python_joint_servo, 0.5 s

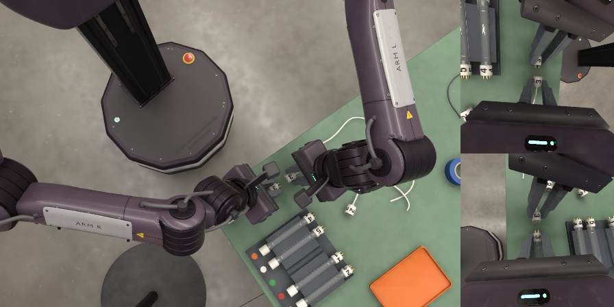R joints 30 28 -49 87 -52 -29 21, 509 -8 20, 26 51 -82, 97 -16 21, 17. L joints 65 9 -75 44 -84 -6 21, 521 48 28, -24 -22 -95, -96 18 20, 18. Torso joints 778. Camera 486 -112 785, -12 12 -99, 68 73 0
right.servo_j([0.525, 0.482, -0.851, 1.525, -0.914, -0.509, 0.362])
right.gripper.move(0.017)
left.servo_j([1.140, 0.164, -1.317, 0.762, -1.465, -0.101, 0.364])
left.gripper.move(0.018)
torso.move(0.778)

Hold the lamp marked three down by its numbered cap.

right.servo_j([0.514, 0.492, -0.855, 1.541, -0.887, -0.512, 0.346])
right.gripper.move(0.000)
left.servo_j([1.167, 0.095, -1.403, 0.644, -1.444, -0.014, 0.352])
left.gripper.move(0.000)
